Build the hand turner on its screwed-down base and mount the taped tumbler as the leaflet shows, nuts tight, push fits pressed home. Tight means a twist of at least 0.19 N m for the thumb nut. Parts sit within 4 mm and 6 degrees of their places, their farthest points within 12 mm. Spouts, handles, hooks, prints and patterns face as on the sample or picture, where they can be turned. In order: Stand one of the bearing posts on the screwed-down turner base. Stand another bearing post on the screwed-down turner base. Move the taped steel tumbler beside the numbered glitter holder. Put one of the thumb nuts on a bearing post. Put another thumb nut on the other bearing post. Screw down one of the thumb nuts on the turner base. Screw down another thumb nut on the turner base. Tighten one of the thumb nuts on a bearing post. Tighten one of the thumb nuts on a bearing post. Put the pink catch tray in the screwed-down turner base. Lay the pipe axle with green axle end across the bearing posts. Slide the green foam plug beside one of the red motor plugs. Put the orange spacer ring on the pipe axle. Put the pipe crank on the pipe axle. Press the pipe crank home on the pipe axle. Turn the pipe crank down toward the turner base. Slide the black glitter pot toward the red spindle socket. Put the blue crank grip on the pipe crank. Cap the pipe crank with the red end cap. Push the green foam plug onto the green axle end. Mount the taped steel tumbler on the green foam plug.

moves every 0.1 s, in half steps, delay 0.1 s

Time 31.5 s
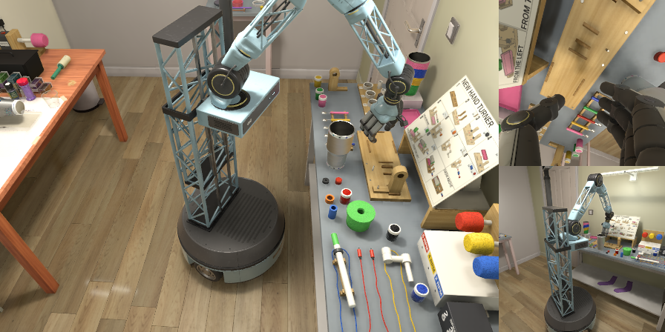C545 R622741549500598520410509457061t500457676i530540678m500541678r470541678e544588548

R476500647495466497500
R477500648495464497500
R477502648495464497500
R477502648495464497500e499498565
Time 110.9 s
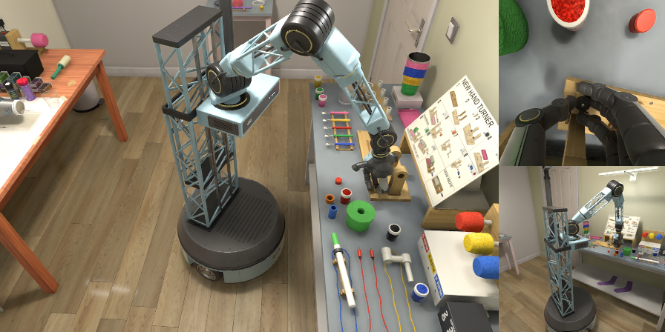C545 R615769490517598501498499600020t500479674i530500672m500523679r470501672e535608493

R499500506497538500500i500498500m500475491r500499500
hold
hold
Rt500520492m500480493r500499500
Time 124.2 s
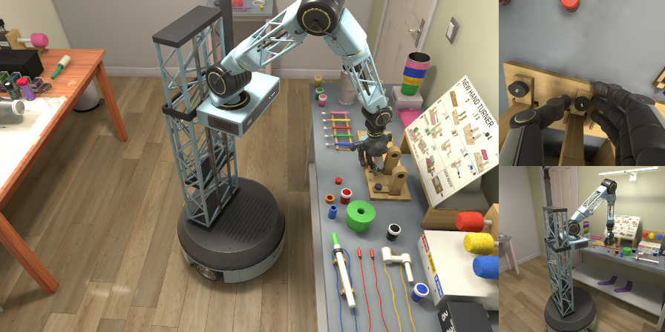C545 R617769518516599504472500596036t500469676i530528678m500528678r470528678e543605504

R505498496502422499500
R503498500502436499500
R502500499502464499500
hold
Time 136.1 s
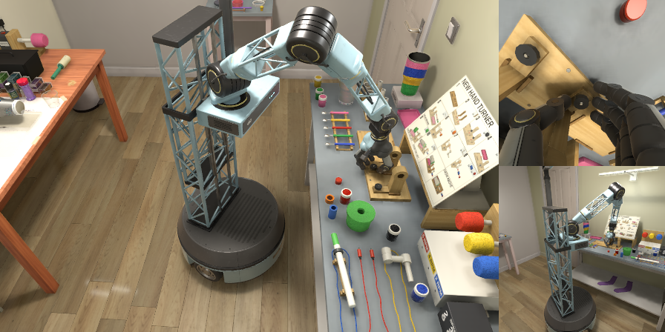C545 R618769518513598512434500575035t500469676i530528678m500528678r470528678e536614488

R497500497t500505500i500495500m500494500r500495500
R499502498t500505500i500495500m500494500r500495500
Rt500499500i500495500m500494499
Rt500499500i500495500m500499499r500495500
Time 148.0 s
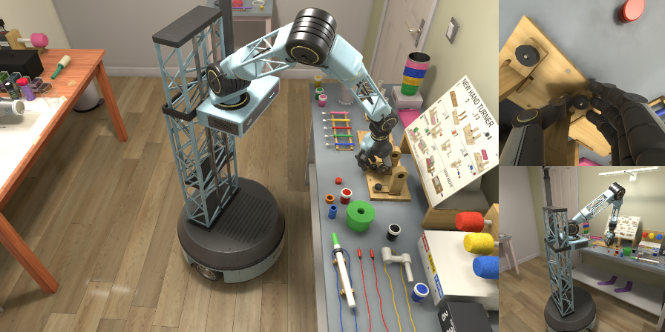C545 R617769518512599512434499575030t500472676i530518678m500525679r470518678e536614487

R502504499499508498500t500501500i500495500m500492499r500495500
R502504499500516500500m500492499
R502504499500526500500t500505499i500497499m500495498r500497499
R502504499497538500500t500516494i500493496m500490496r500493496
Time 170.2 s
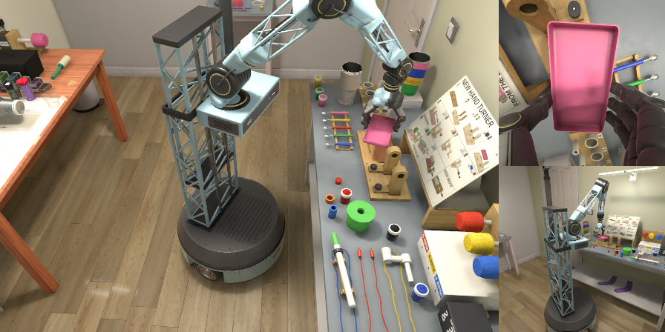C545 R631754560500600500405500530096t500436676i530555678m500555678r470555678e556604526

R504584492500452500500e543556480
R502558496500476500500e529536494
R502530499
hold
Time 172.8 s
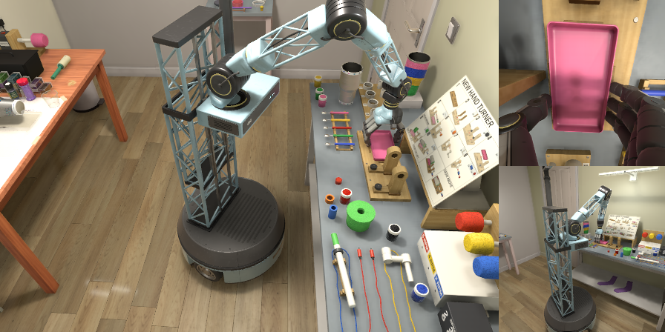C545 R637771562500600499400500509098t500434676i530556678m500556678r470556678e567616527

Rt500496500i500507500m500507500r500506500
Rt500493500i500511500m500513500r500510500
R497490500t500508500i500497500m500498500r500497500
R488452495t500513500i500489500m500489500r500490500
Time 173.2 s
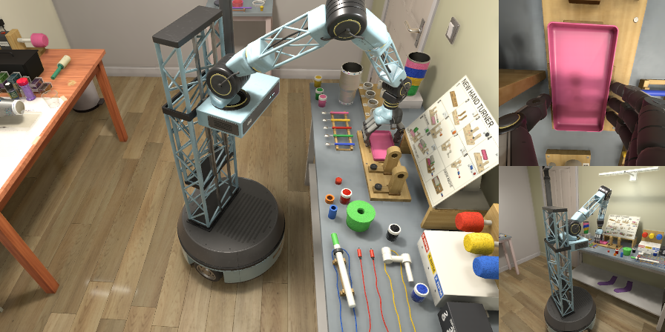C545 R637771562500600499400500509111t500430676i530564678m500564678r470563678e566616527

R469418484t500517500i500489500m500489500
R438404466500504500500t500512500i500491500m500491500r500490500
R411414449501512502500i500491500m500492500r500491500
R402428431501526502500i500489500m500489500r500489500
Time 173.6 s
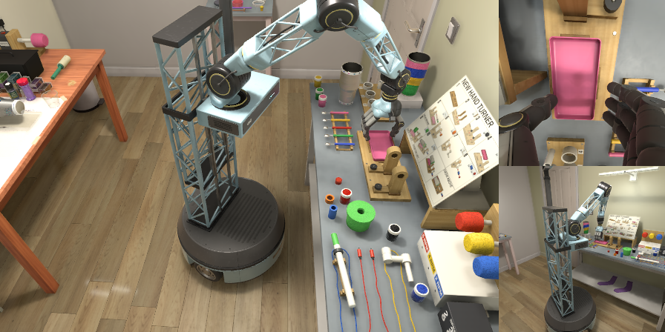C545 R628756557501600499401501511082t500446676i530551678m500552678r470550678e552601524

R403438417501538502500t500505500i500488500m500488500r500489500
R407448409500552503500t500507500i500488500m500488500r500488500
R410454403500566503500t500510500i500495500m500495500r500495500
R413462398500578503500t500512500i500495500m500495500r500494500
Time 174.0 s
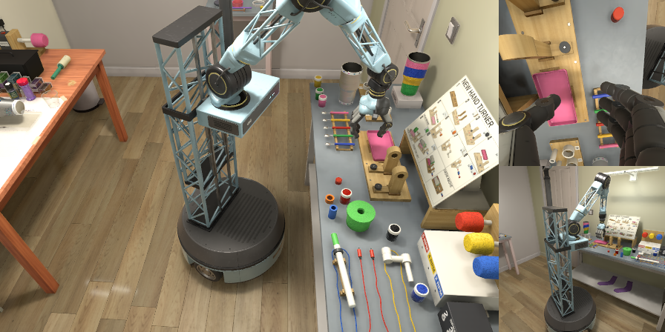C545 R609744541501600499408501538064t500452676i530538678m500539678r470538678e531587522

R416468395501584502500t500503500i500499500m500499500r500499500
R421474391500586500500t500502499i500495499m500496499r500496499
R423476390498588501500t500502500i500498500m500498500r500499500
R424482386500588503500t500505500m500497500r500499500
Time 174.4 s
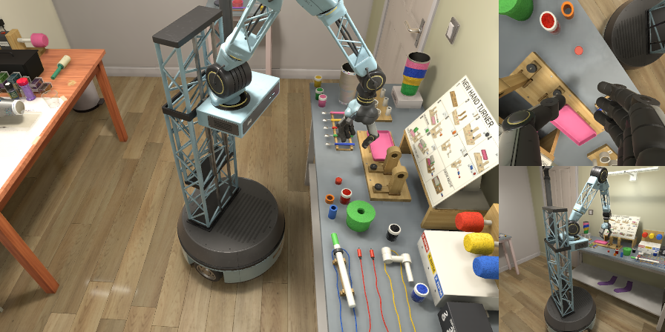C545 R593737520501600500444501583054t500458676i530534678m500536678r470534678e516579524

R427486384500588503500
R429492379498586501500t500501500m500499500r500499500
R435496380498586501500t500503500i500498500m500498500r500498500
R441502381498588501500t500502500i500499500m500499500r500499500
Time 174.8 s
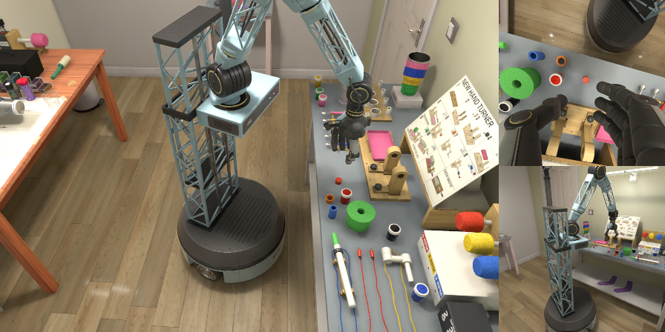C545 R578735497500600500501500600049t500462676i530534678m500534678r470534678e508577523

R446508381498588501500i500501500m500501500r500501500
R450514386498586501500i500501500m500501500r500501500
R457518388498586501500
R461524390498586501500
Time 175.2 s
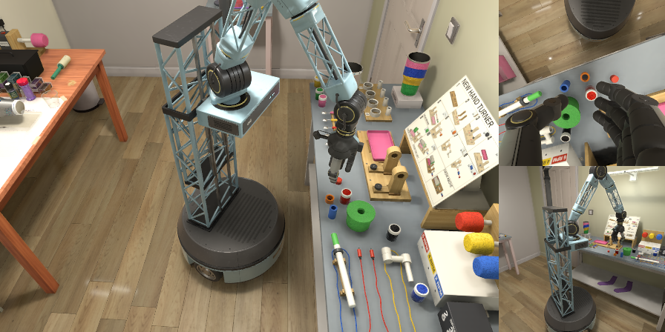C545 R567736474500600501559500581047t500464676i530534678m500534678r470534678e508579517

R467528390498584501500
R474536389498580501500
R482548387497572500500
R497564389497558500500
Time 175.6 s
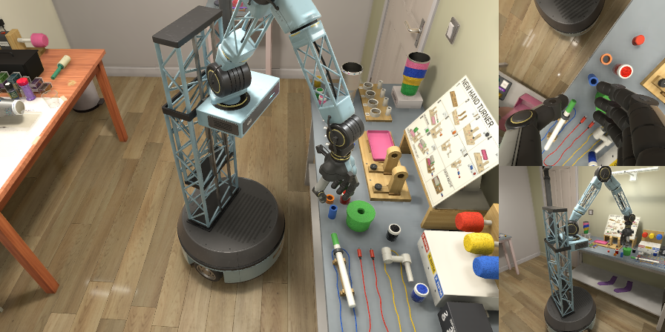C545 R561743451500600501593500536047t500464676i530534678m500534678r470534678e513587506

R510574399497542500500e552568428
R526576422498522501500e553570436
R532566451e543560452
R522540479499498498500e524534475
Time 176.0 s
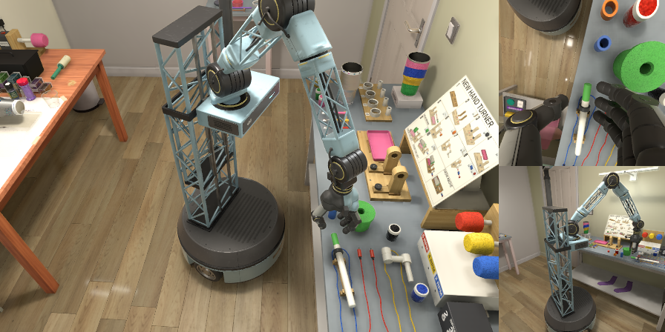C545 R563757433499600501599501510047t500464676i530534678m500534678r470534678e522600492

R509514495e508510494
hold
hold
hold
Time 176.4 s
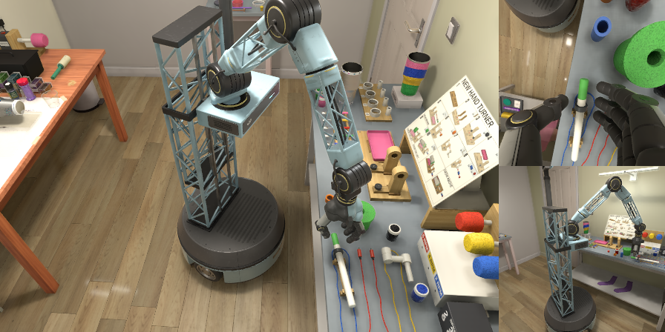C545 R565760431500600500599500511047t500464676i530534678m500534678r470534678e523602491

hold
R503524500
R506548501
R506560501
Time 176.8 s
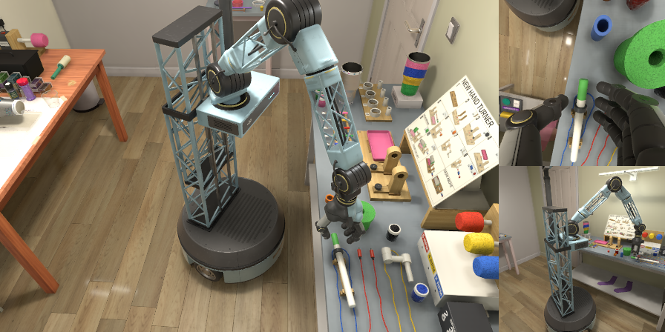C545 R565765431500600501599500512047t500464676i530534678m500534678r470534678e525604489

R503548500
R498530501497500500500
R498520501
hold
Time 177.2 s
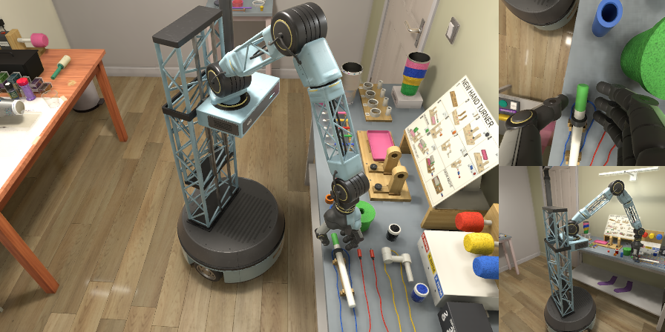C545 R566772431500600500599500512047t500464676i530534678m500534678r470534678e527609487

hold
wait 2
Rt500502500i500498500m500498500r500498500
R500500500500502500500t500505500i500494500m500495500r500494500
Rt500508500i500491500m500491500r500491500
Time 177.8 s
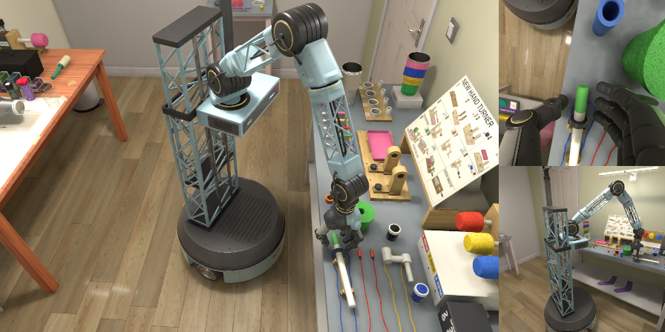C545 R565772431500600499599500512045t500464676i530533678m500533678r470533678e528609487

Rt500511500i500489500m500489500r500489500
Rt500512500i500488500m500488500r500489500
Rt500512500i500488500m500488500r500488500
Rt500510500i500494500m500495500r500494500
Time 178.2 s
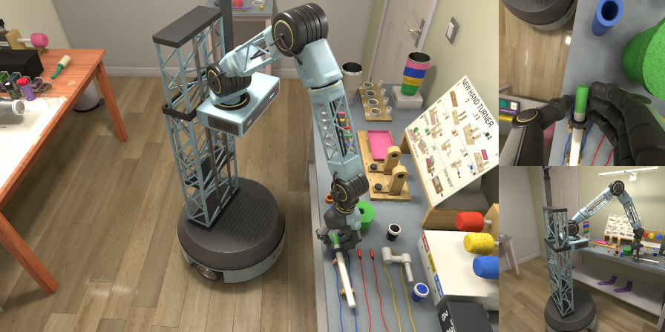C545 R565772431500600499599500511022t500475676i530521678m500521678r470521678e528609487

Rt500499500i500499500m500495500r500499500
Rt500506497i500495498m500497499r500496498
Rt500517493i500489496m500491497r500490496
Rt500526488i500485494m500488494r500486494
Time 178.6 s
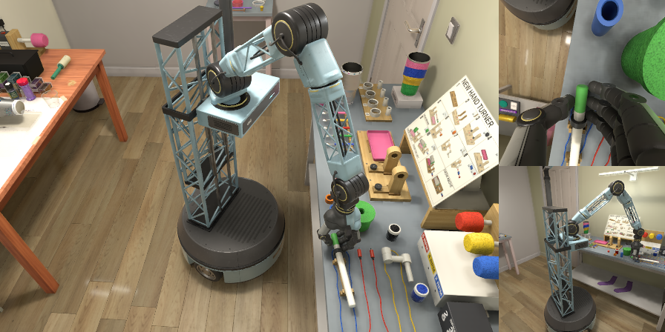C545 R565772431500600499599500511017t500477676i530519679m500517679r470519679e528609487

R500490500t500528487i500484494m500486494r500484494
R500472500t500528487i500483493
R490450516t500528487m500485494r500484494
R472436541
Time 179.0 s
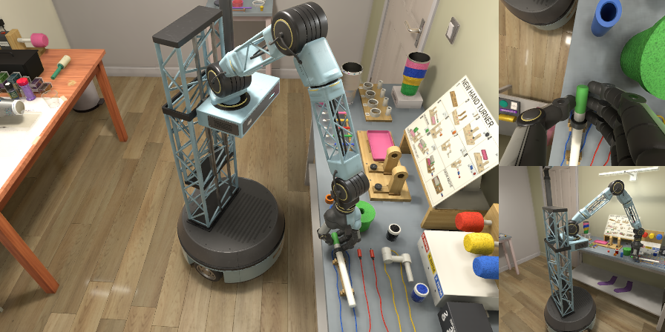C545 R565769431500600500599500511015t500479675i530518679m500517678r470518678e526605489

R468432578500502500500
R481442609500504500500
R503454632
R516464639501504502500
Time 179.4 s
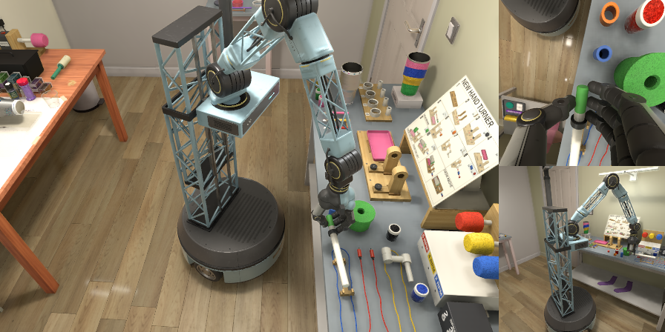C545 R561757448501600499600500509015t500479675i530518678m500517678r470518678e521592504

R526468639
R534472635
R541474635501502502500
R544478635
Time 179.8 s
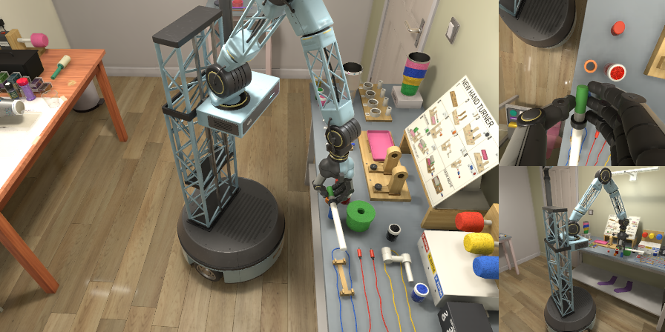C545 R567751475500600499600500508015t500479675i530518678m500517678r470518678e522583521

R548480634500502500500
R554482632500502500500
R557484632
R560486629501502502500
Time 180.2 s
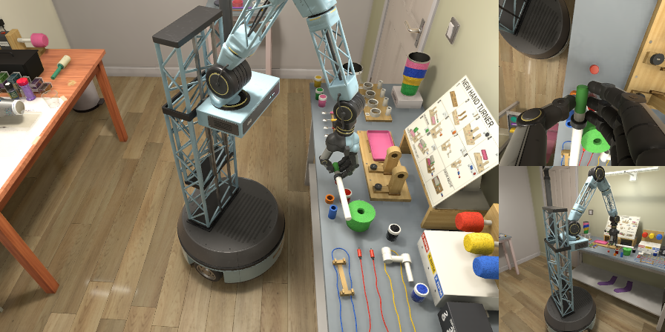C545 R577747502500600499600500506015t500479675i530518678m500517678r470518678e525580536

R561488628
R565488626502502499500
R567492626502502499500
R570494623e532508564
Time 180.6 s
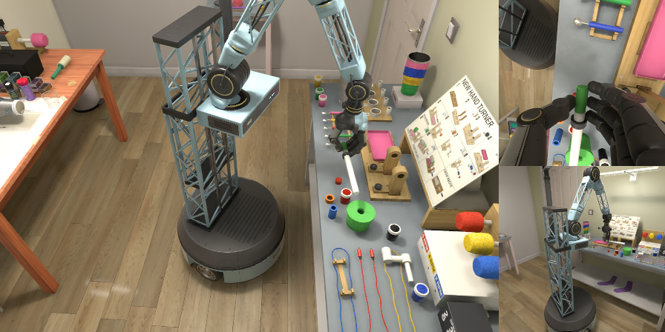C545 R590745528500600500600500504015t500479675i530518678m500517678r470518678e530579549

R574496621500502500500
R578496620
R581500617499504498500
R584502615
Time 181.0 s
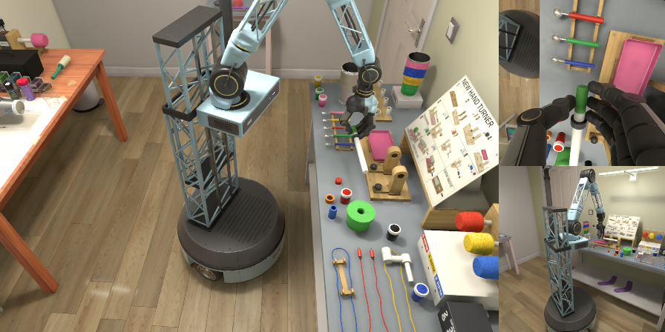C545 R605744552499600500600501503015t500479675i530518678m500517678r470518678e538582562

R587506612502502499500
R592508608502502499500
R597514599
R605522590499504498500
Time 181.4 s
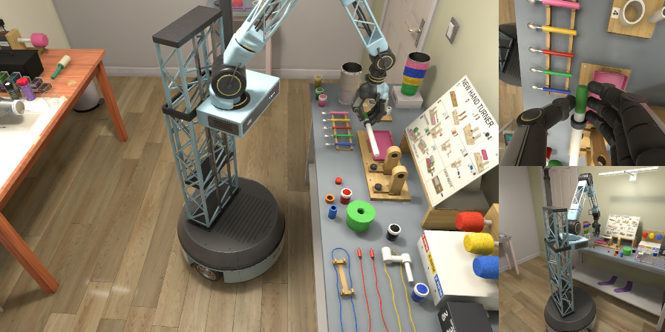C545 R623745574499600500600501501015t500479675i530518678m500517678r470518678e549590572

R595522562
R567518522502502499500
R535510492
R512502477
